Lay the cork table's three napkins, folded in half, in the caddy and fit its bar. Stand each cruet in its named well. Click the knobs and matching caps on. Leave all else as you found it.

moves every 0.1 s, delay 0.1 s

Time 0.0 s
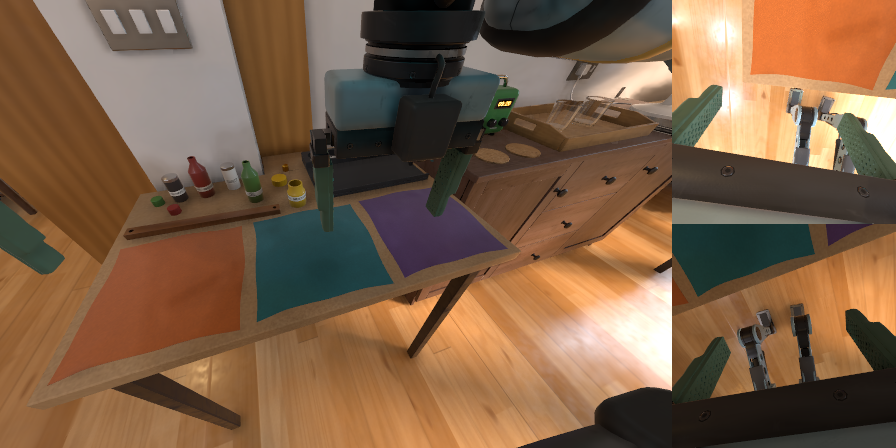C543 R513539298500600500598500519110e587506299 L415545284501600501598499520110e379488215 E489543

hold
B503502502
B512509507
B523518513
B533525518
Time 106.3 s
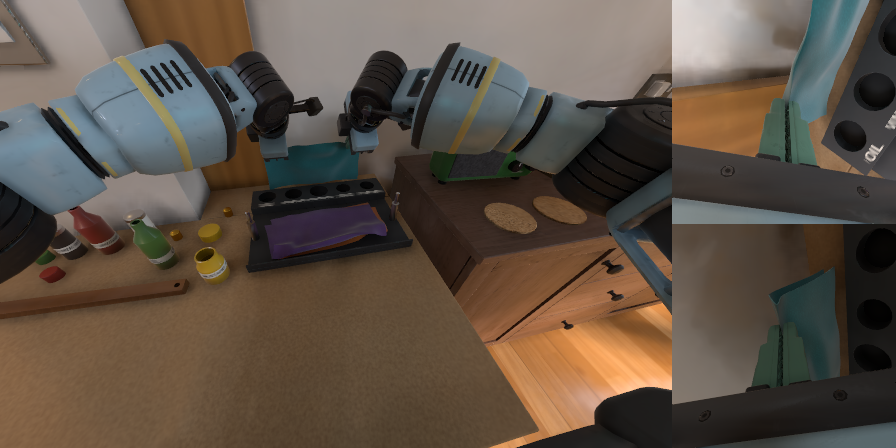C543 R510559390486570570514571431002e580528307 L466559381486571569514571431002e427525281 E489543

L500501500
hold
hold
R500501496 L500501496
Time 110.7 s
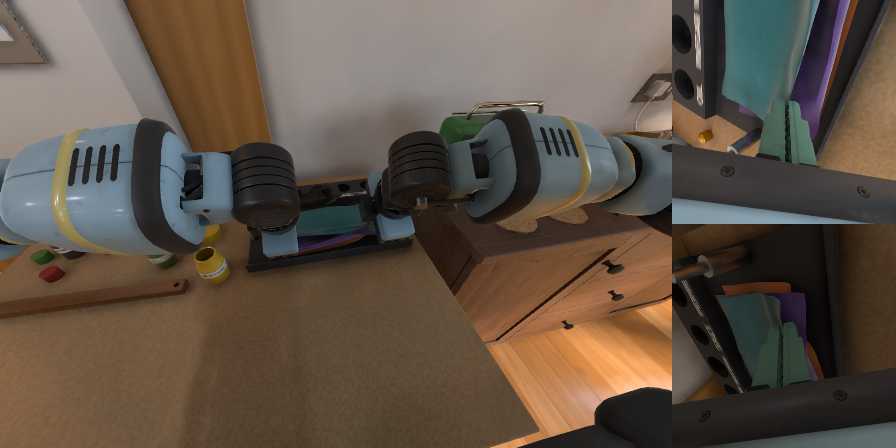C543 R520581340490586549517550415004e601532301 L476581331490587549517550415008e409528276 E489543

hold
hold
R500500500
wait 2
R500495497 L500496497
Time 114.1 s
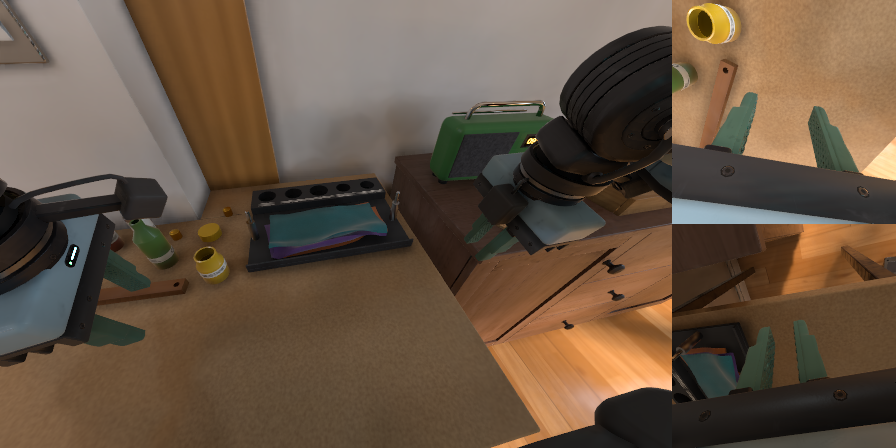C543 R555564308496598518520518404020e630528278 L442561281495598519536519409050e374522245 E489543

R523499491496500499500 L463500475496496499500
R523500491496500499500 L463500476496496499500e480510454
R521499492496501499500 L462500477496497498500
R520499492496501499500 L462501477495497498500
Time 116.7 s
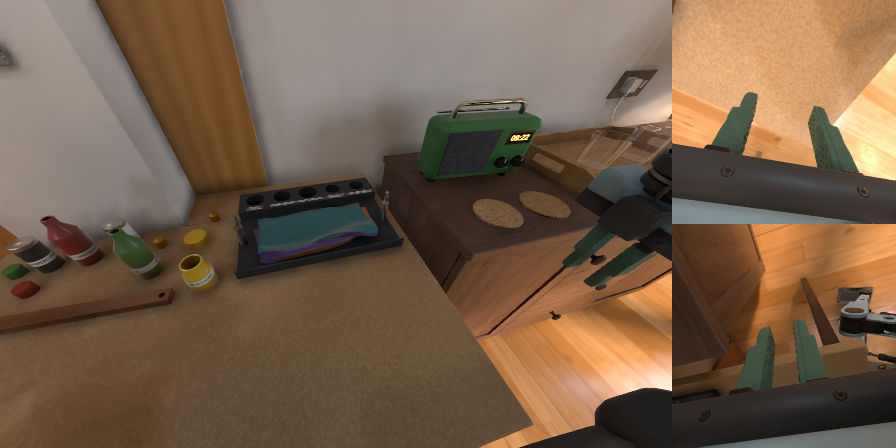C543 R584563297500600501520501402020e643535258 L377561247500600501552500414050e363540176 E489543

B517517435
B517517435
B515515441
B512512452
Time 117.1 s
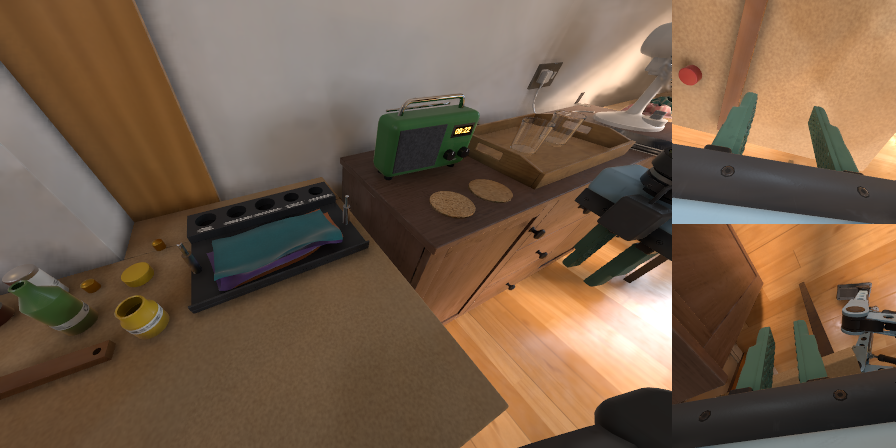C543 R584563297500600501520501402020e643535258 L377561247500600500552500414050e363540175 E489543

B509508467
B504504485
hold
hold
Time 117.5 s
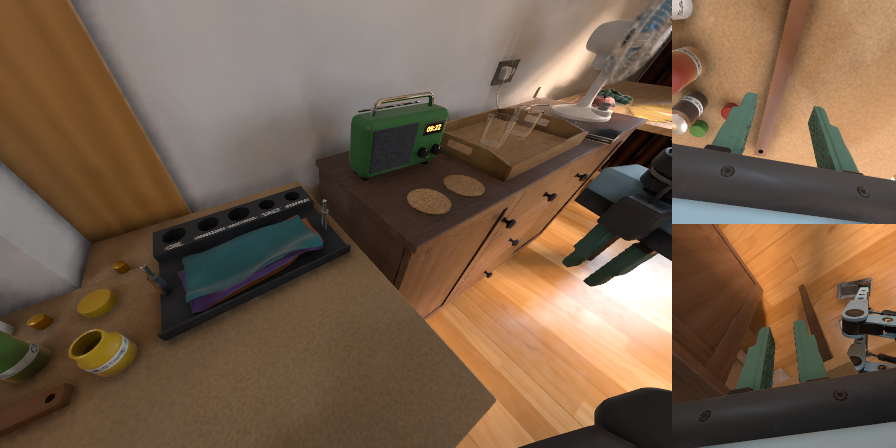C543 R584563297500600501520501402020e644535255 L377561247500600500552500414050e362540179 E489543

hold
hold
E501500
E514498
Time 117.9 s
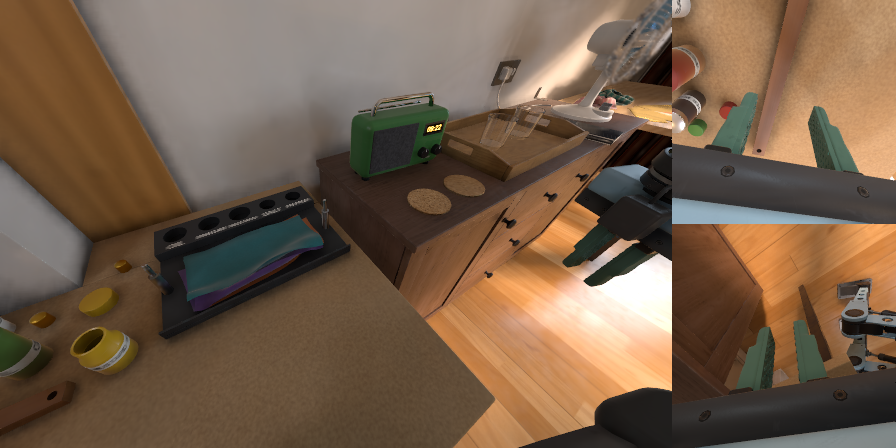C543 R584563297500600501520501402020e644535256 L377561247500600500552500414050e362540179 E489543

E542494
E575489
E599486
E606485
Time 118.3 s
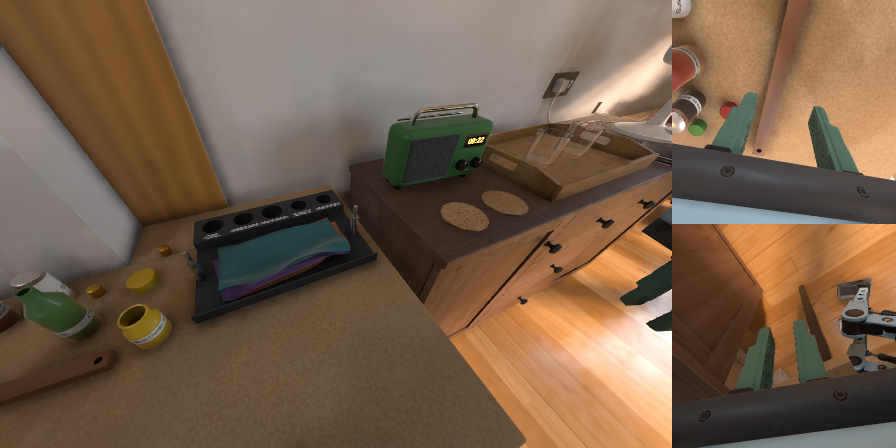C541 R595564279500600501501501400020e646536227 L382562270500600500534500406050e354541207 E500541

E592487
E560491
hold
hold
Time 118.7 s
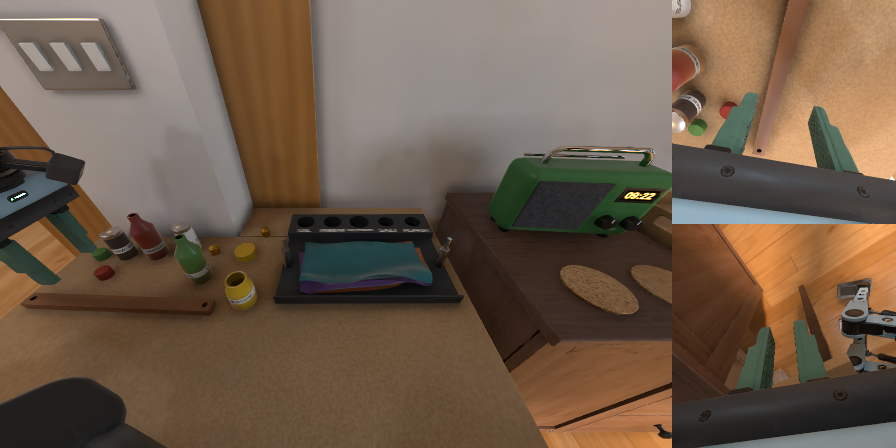C538 R606565242500600501465501406020e635537175 L404563309500600500498500400050e355542260 E521538

hold
hold
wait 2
R500502496 L500506501500501500500
R501505492 L501512501
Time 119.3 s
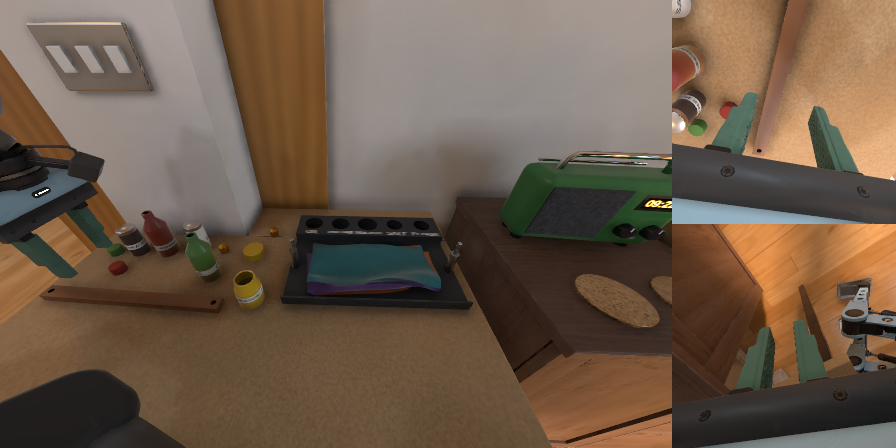C538 R606565239500600501463501407020e634537172 L406563311500600500496500400050e356542263 E522538

R502508487 L501519502500502500500
R502510483 L501524503500503500500
R503511479 L501527503
R503512478 L501526502500502500500
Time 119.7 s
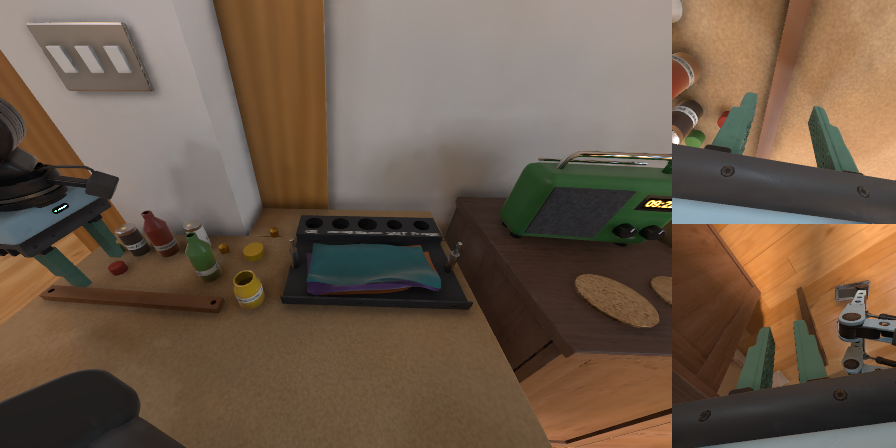C538 R607568234500600501463501407020e632539166 L406571312500600500493500400050e355542261 E522538

R503513477 L501526501
R502513477 L501525501
R503513477 L500524500
R503513478 L500521500
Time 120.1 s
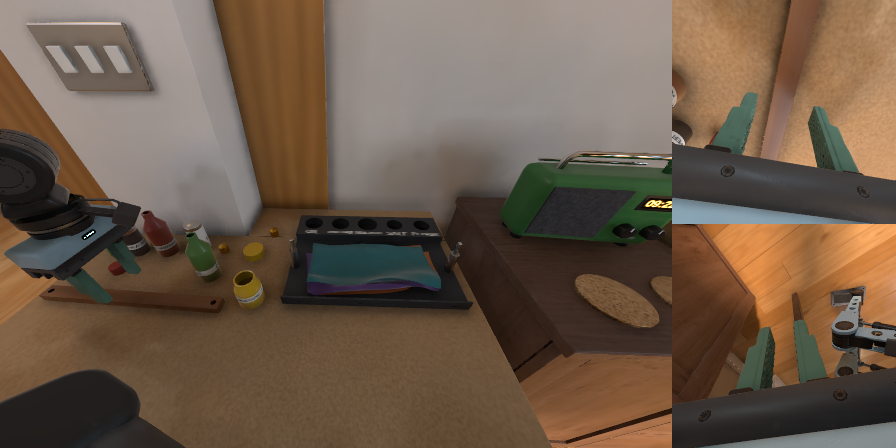C538 R608574224500600501463501407020e627543153 L407582313500600500491500400050e354542259 E522538

R502512480 L500518500
R502510483 L500515500e498504497
R502507487 L500510500
R502504492 L500506500
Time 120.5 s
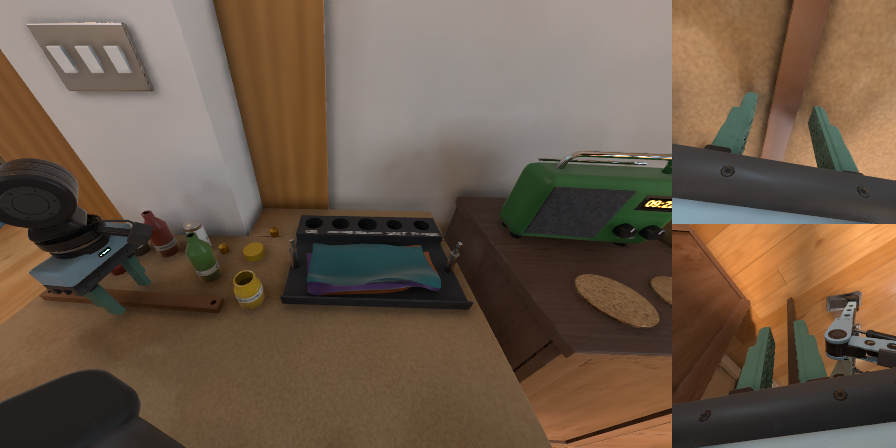C538 R609579215500600501463501407020e621547142 L407590313500600500492500400050e354543257 E522538

R501502496
L500501500
hold
hold
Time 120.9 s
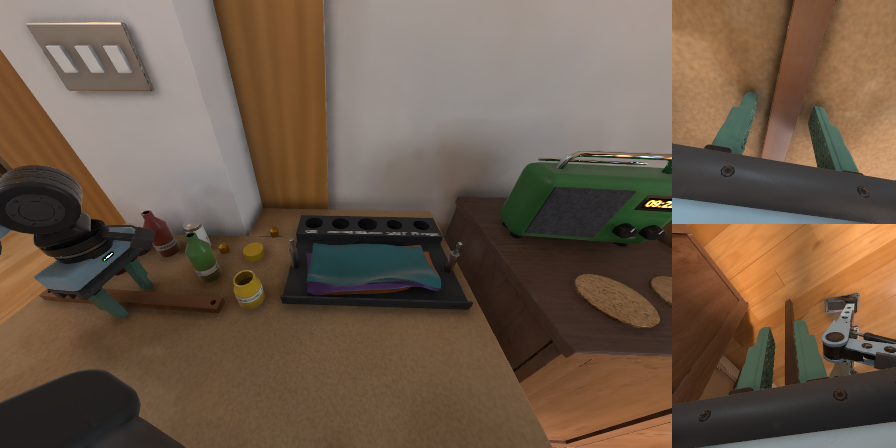C538 R609580213500600501463501407020e619547140 L407592313500600500491500400050e354543257 E522538

L500500500500500500460
L500500500500500500460
L500500500500500500460
L500500500500500500466
hold
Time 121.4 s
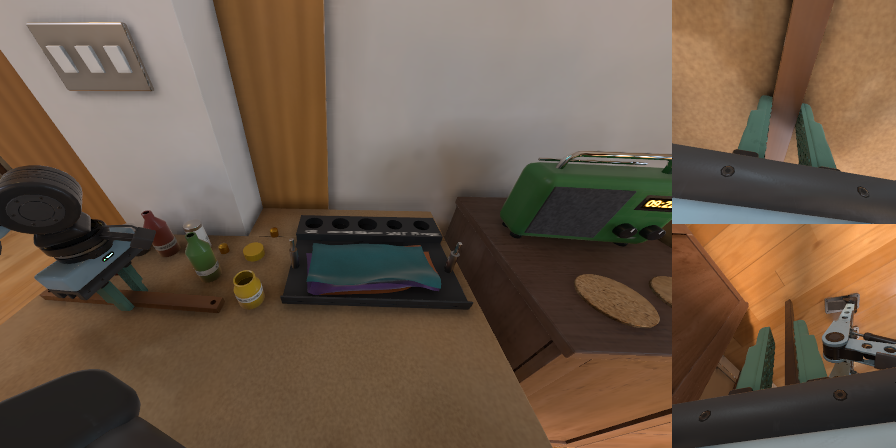C538 R609580213500600501463501407020e619547140 L407592313500600500491500400023e354543257 E522538

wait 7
L500493500
L500484499
L501474498
L502467497
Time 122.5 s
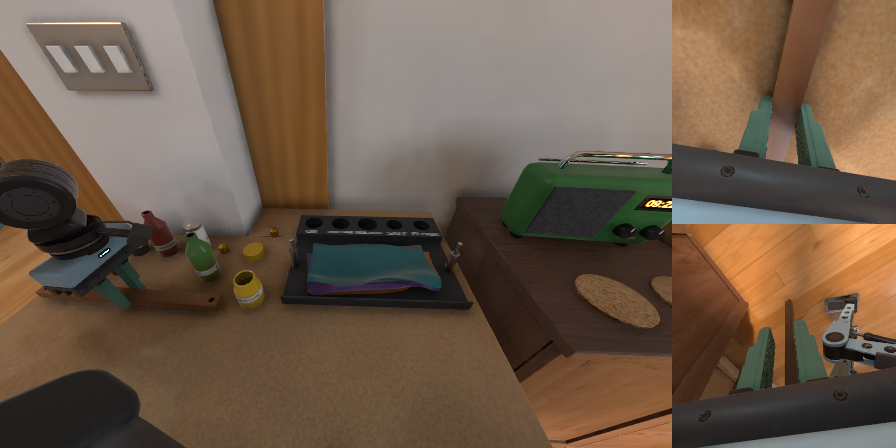C538 R609580213500600501463501407020e619547140 L407589313500600500492500400023e354543257 E522538

L506465495
L511467494
L518471493
L523474494500500500500
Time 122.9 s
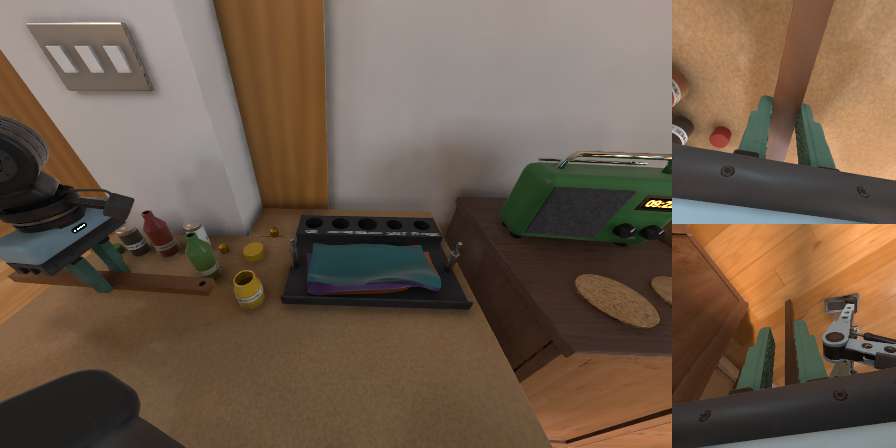C538 R609580213500600501463501407020e619547140 L409574311500600500492500400023e355542261 E522538

L528480496
L532485498
L534490499
L534492500500499500500
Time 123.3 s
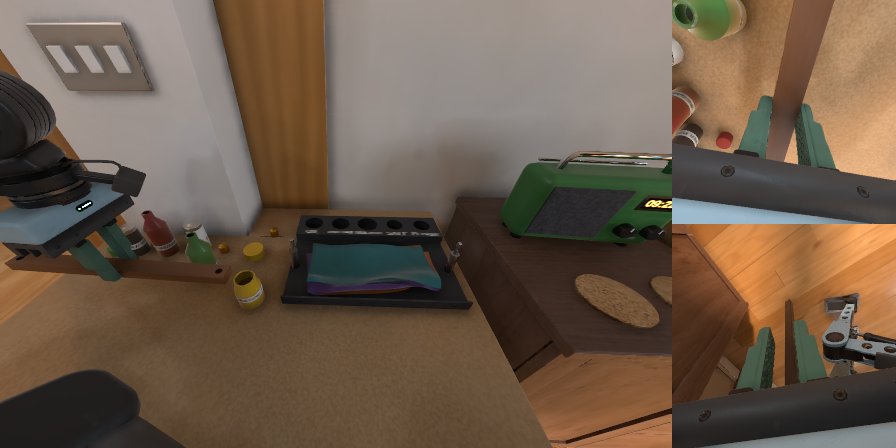C538 R609580213500600501463501407020e619547140 L421565309500600500492500400023e360540272 E522538

L535493500e521491531
L536494500e521489529
L536495500500499500500
L536496500
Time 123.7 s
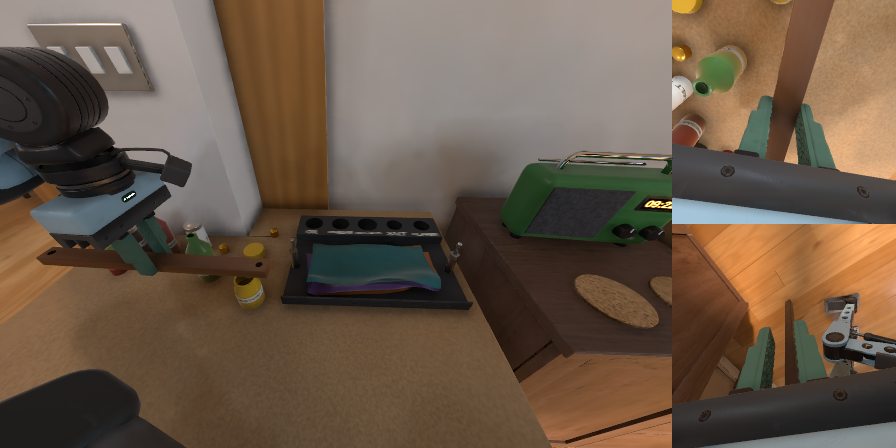C538 R610580213500600501463501407020e619547140 L437562309500600500493500400023e368536286 E522538

L536498501
L536499501500499499500
L536499502
L536499503
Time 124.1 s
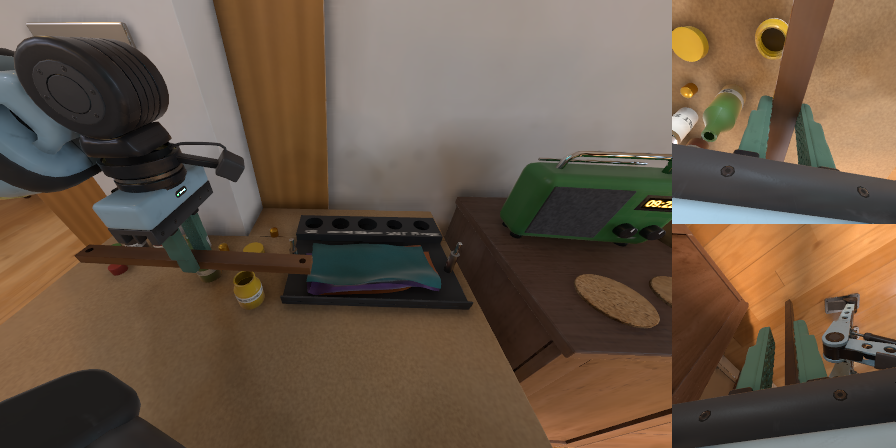C538 R609580213500600501463501407020e619547140 L452561309500600500494500400023e380532299 E522538

L535500504501499500500
L535500506e531491518
L536500507
L536500508
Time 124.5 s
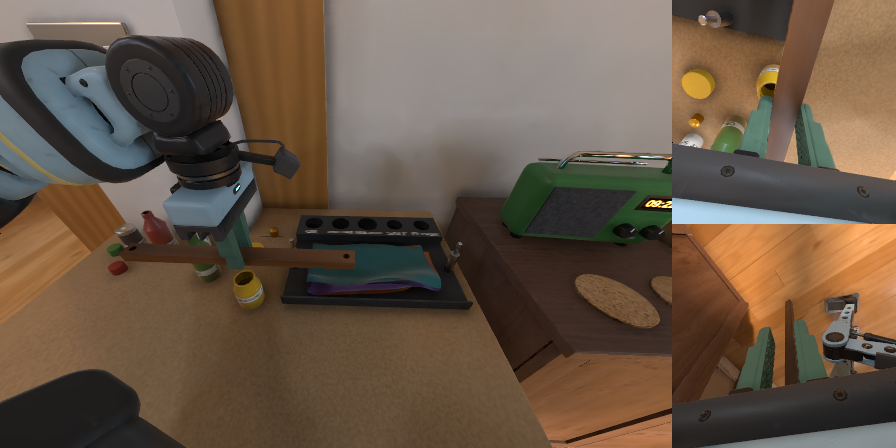C538 R609580213500600501463501407020e619547140 L468561311500600500495500400023e394529308 E522538

L535500509
L534499510500499500500
L534499510e530490508
L534500510e530485505
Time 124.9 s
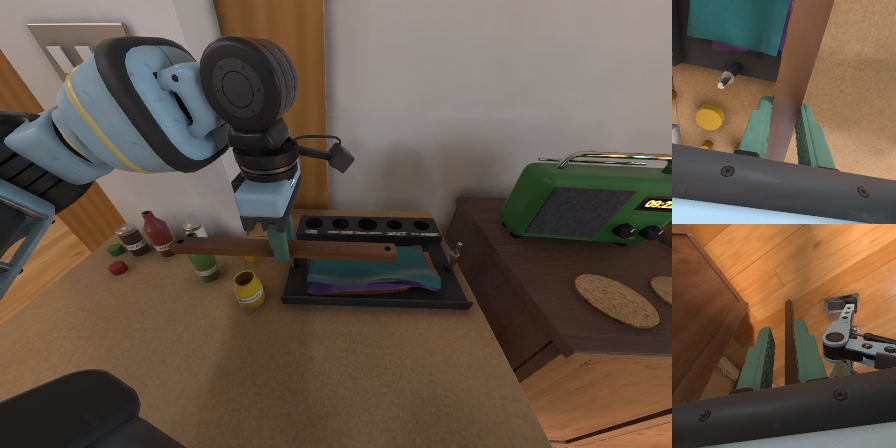C538 R609580213500600501463501407020e619547140 L483561315500600500496500400023e409527315 E522538

L534499511e530487504
Re499497499 L535500512e530492504
L534501513e532497504
L533503513
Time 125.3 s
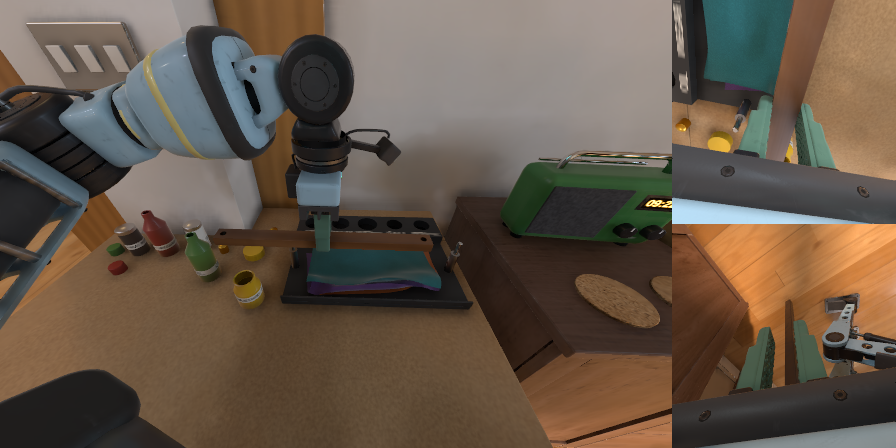C538 R609580213500600501463501407020e619547140 L498561319500600500496500400023e423522317 E522538

L531507514
L530510516
L525511515
L521511513
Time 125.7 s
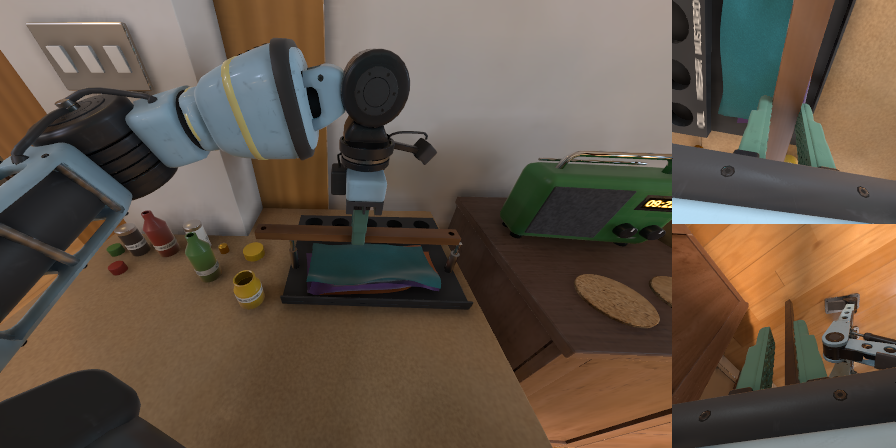C538 R609580213500600501463501407020e619547140 L512564326500600500496500400023e437523318 E522538

L515508509
L509505506
L504502503
hold
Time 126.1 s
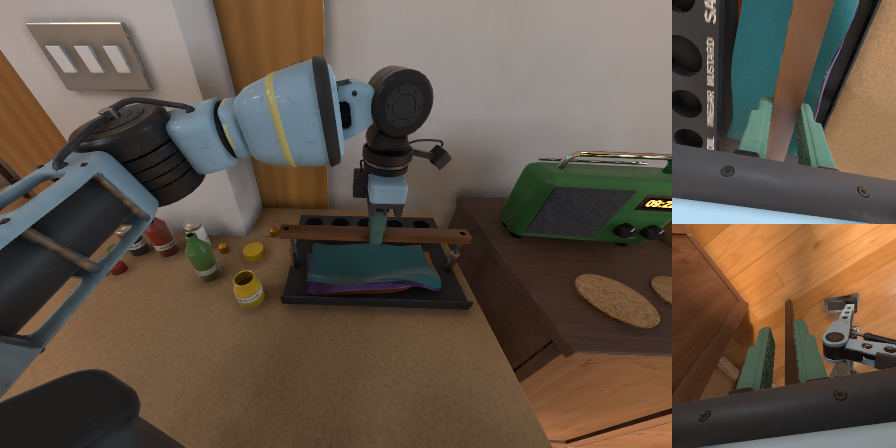C538 R609580213500600501463501407020e619547140 L519567330500600500496500400023e444525318 E522538

hold
L501500500
L501501500500500499500
L501503500
L501503501
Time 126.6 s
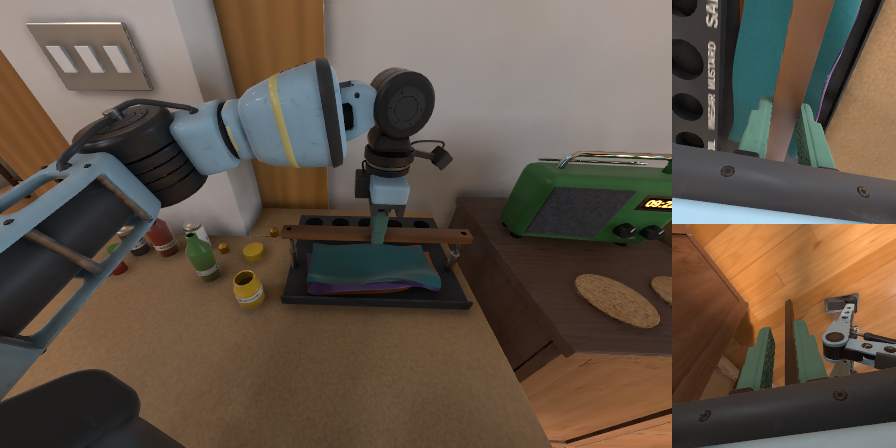C538 R609580213500600501463501407020e619547140 L519568330500600500496500400023e444525318 E522538

L501503501
L501503500
L501502500
hold
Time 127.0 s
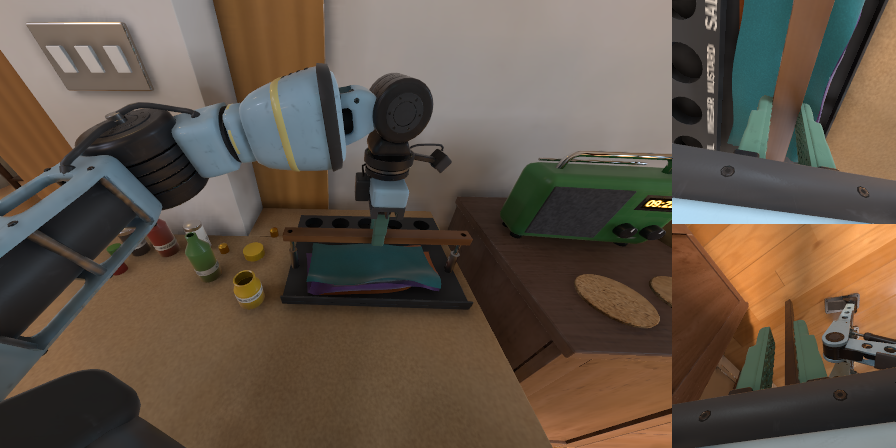C538 R609580213500600501463501407020e619547140 L520569330501600500496500400023e444526318 E522538

L500500500
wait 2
L500501500
L499503500
L499504500
L499504500
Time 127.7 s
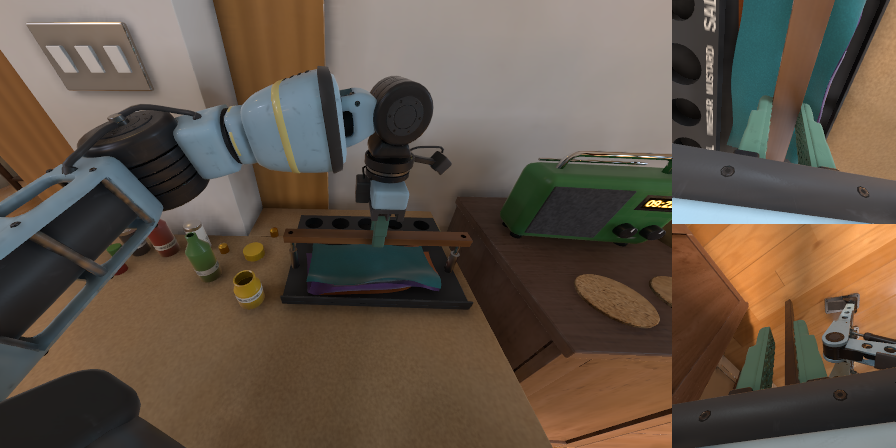C538 R609580213500600501463501407020e619547140 L520570330501600500496500400023e444527318 E522538

L500504500
L500504500e499500500
L500504500e499500500
L500504500e498500500
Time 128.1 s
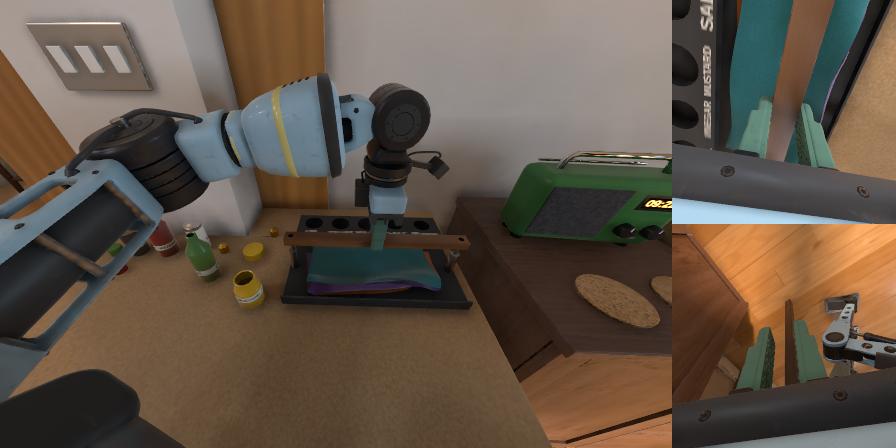C538 R609580213500600501463501407020e619547140 L520572330501600500496500400023e444527319 E522538

L500505500
L500504500
L500504500
L500505500
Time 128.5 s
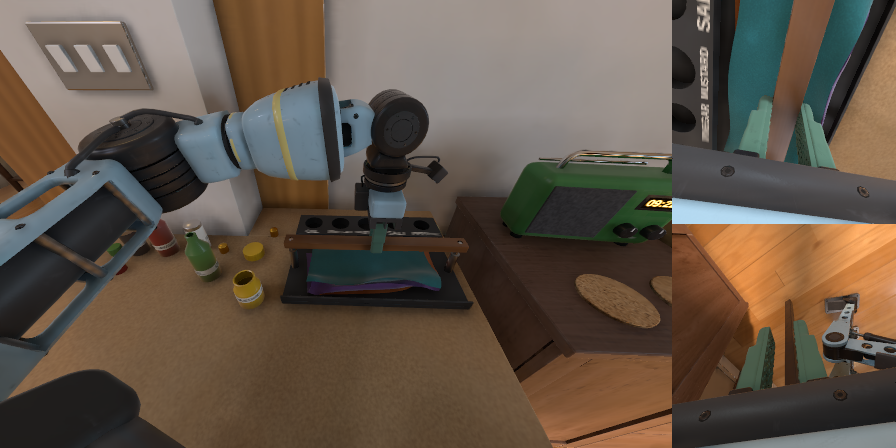C538 R609580213500600501463501407020e619547140 L520574330501600500496500400023e443528319 E522538

L500505500
L500504500
L500503500
L500504500
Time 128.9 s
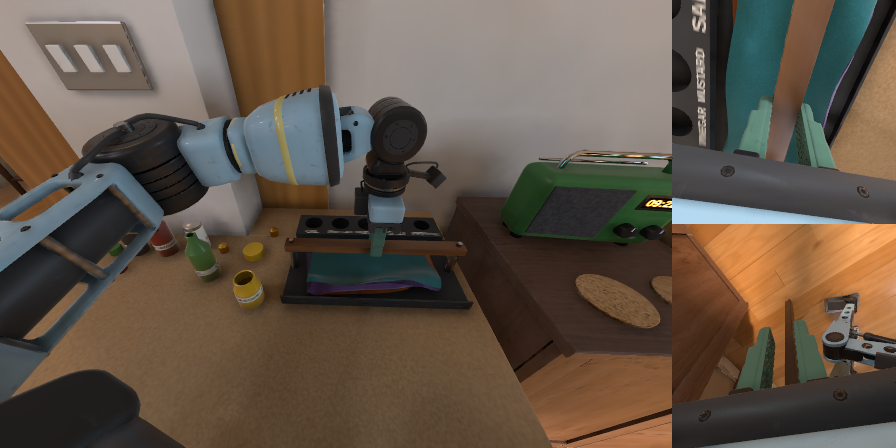C538 R609580213500600501463501407020e619547140 L520576330501600500496500400023e443529319 E522538

L500505500
L500505500
hold
L500500500
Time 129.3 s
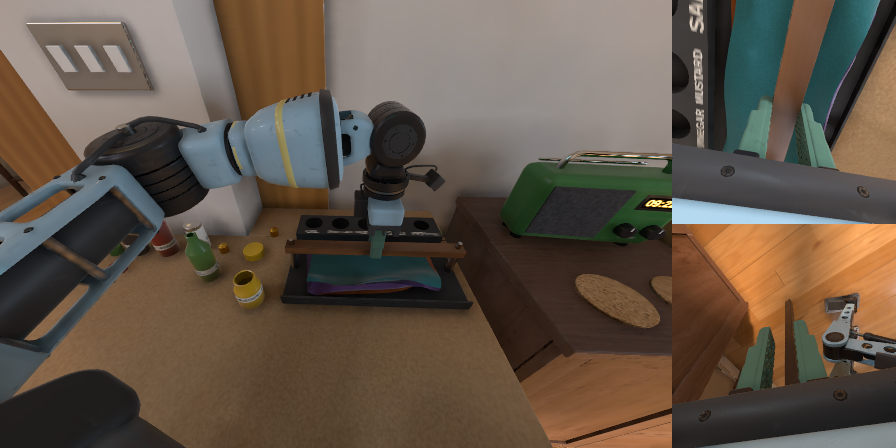C538 R609580213500600501463501407020e619547140 L520577331501600500496500400023e443530319 E522538

hold
hold
hold
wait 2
L500500500500500500539
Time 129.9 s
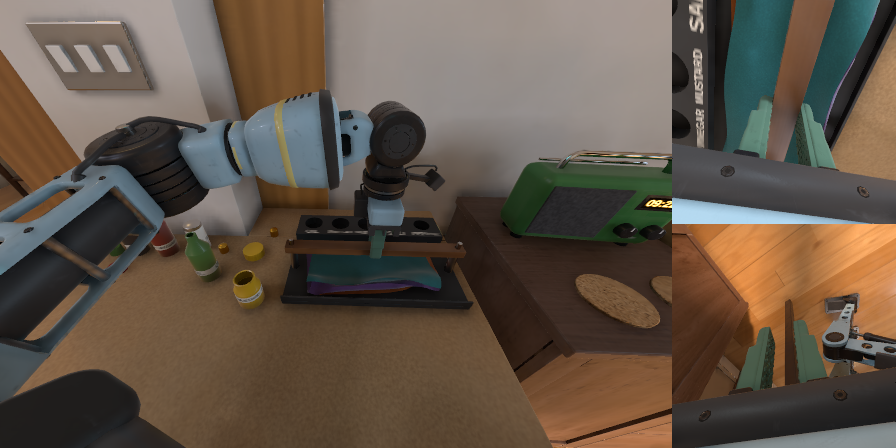C538 R609580213500600501463501407020e619547140 L520577330501600500496500400023e443530319 E522538

hold
hold
hold
hold
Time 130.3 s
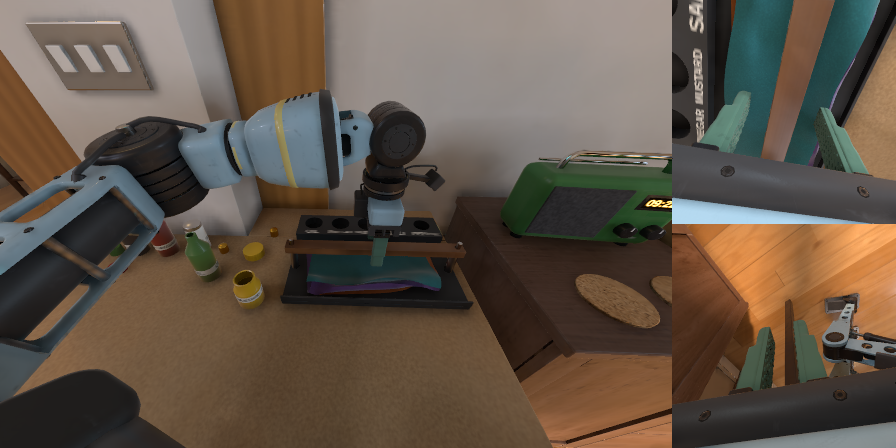C538 R609580213500600501463501407020e619547140 L520577330501600500496500400062e443530319 E522538

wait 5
L500491499
L498481498
L493471496500498499500
L487467494501495499500
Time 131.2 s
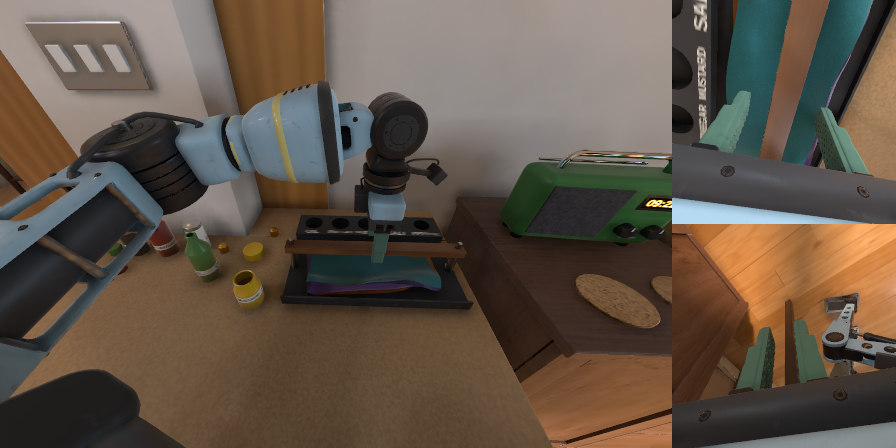C538 R609580213500600501463501407020e619547140 L519573330501600500496500400062e443528319 E522538

L479472491502491500500
L473480489502486500500e474485497
L471486489502483500500
L471490489503483500500
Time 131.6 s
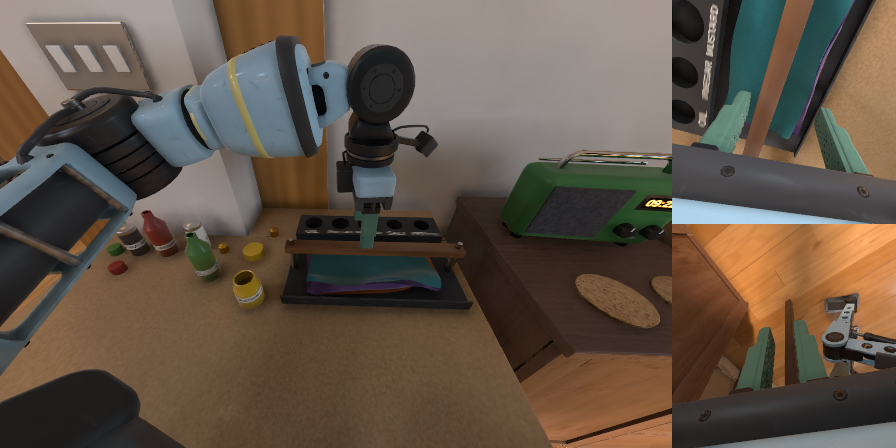C538 R609580213500600501463501407020e619547140 L511561326502600503510503401062e435522318 E522538

L471493490503483500500
L471495491503483499500
L470497491502483499500
L470499491502483499500
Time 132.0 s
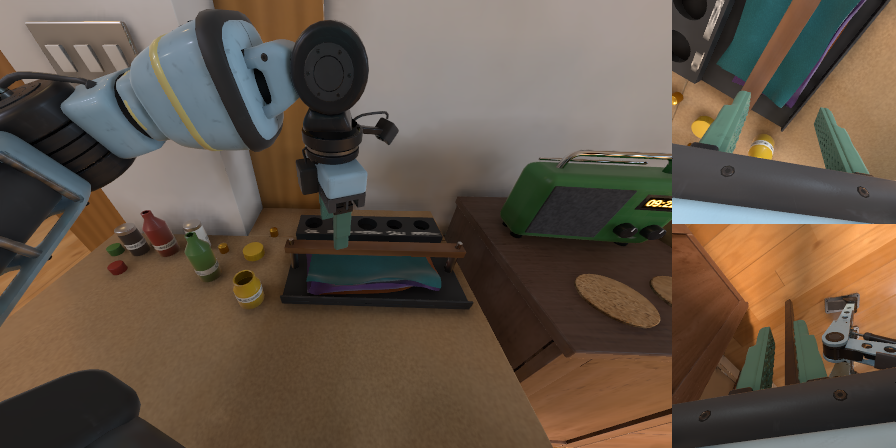C538 R609580213500600501463501407020e619547140 L498558322501600508535507407062e422519316 E522538

L470499492502483499500
L470500492502483499500
L470501492503484498500
L470501493503484498500e471499488
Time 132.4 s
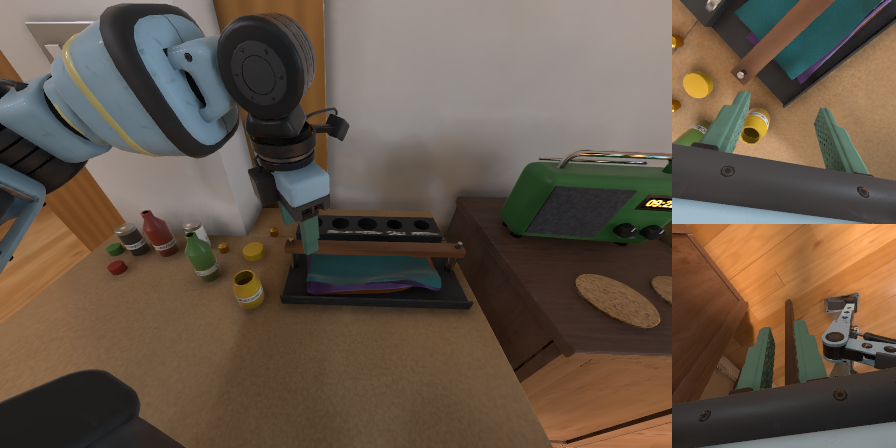C538 R609580213500600501463501407020e619547140 L485557318501599511558509419062e409519313 E522538

L470501493502483498500
L471501493502483497500
L470501495503483497500
L470501496503484497500
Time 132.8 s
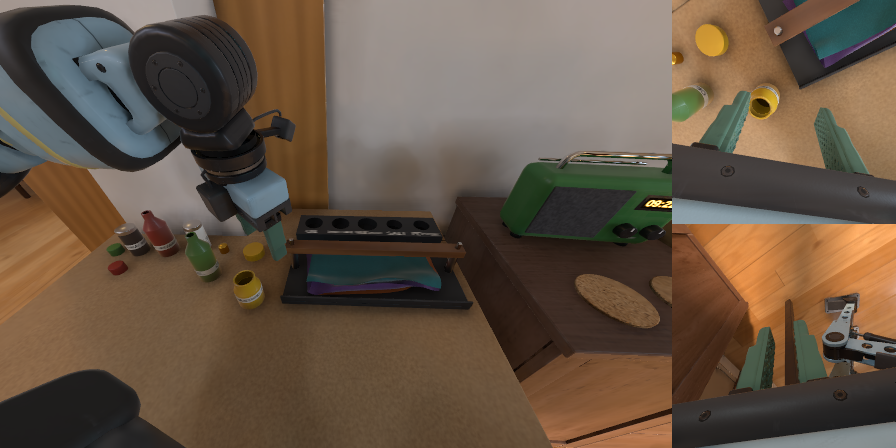C538 R609580213500600501463501407020e619547140 L472558315501599516577509436062e396520307 E522538

L469502497502484497500
L469502498502483497500
L468503500502483497500
L467506502502484497500
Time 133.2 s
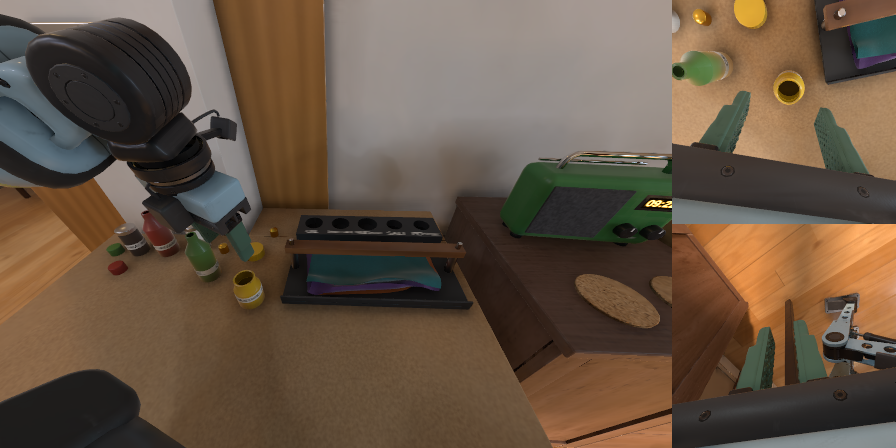C538 R609580213500600501463501407020e619547139 L459559314502598520590507458062e383524300 E522538

L466511503502484497500
L467515503502484496500
L470516504502485496500
L474515504502488497500
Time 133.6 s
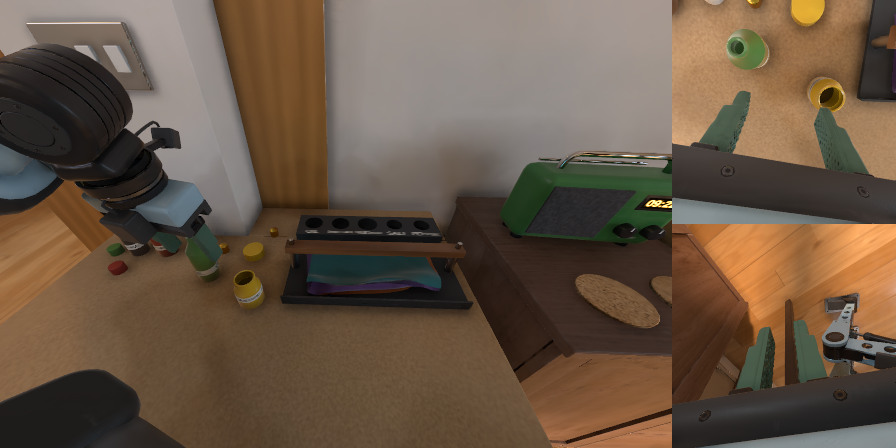C538 R609580213500600501463501407020e619547139 L444563315502597523598503481062e371532289 E522538

L482511503501491498500
L488507502501494499500
L494504502
hold
